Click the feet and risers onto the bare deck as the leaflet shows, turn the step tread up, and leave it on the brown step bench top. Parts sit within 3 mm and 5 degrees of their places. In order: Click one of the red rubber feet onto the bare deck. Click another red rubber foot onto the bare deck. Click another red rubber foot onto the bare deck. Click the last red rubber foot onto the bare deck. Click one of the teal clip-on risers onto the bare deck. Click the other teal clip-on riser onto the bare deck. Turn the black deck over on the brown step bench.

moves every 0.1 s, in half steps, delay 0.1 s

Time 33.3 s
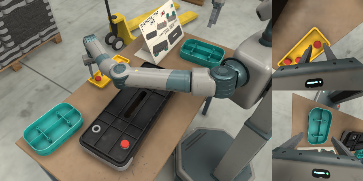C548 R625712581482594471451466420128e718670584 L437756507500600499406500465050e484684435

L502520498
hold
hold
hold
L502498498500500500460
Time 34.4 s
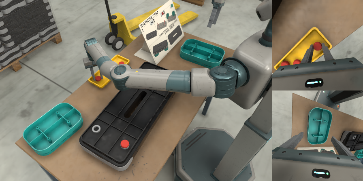C548 R625713581482594471451466420128e718670584 L437760507500600499406500465038e484686436

L501418488
L503396476
L504386458e486448453
L507388442e483448443
L508404420e486460419
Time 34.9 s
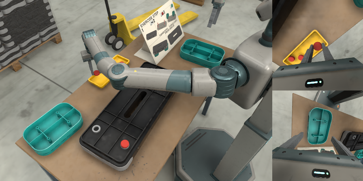C548 R625713581482594471451466420128e718670584 L438743503499600500406499465038e482679430

L511424399e488472404
L513452383e493484386
L512476373500500498500e496494382
L512490369e504496376
L514496367
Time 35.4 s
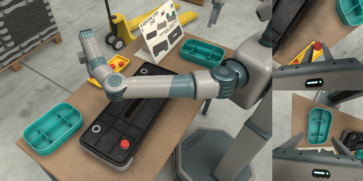C548 R625712581482594471451466420128e718670584 L439730481499600500406499465038e479673408

L514498367
L514498367
L514498367
L514498367
L514498367
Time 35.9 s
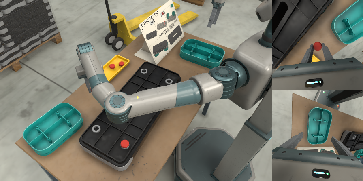C548 R625712581482594471451466420128e718670584 L442730453500600500406500465038e483672381

L514498367
L514496369
L514496371
L512496375
L513496383
